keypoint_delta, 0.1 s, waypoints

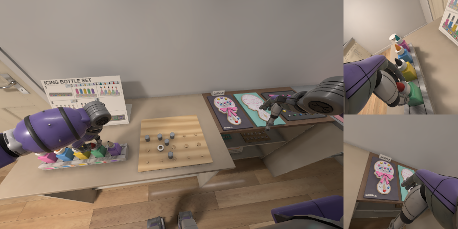R 394 368 312, 0 100 0, 34 0 94, 96, tips 15 -12 123, 21 106 124, 4 106 125, -13 107 122. L -360 491 241, 0 100 0, 93 0 37, 29, tips 15 -24 125, 24 -69 125, 6 -66 126, -10 -40 66. Base. Camera 1429, 0 75 66, 100 0 0

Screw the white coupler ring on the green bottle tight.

R500499500500501501500501501t500500500 L500501500484500494516500507t503474492i499511497m499510495r500500497 B500499500
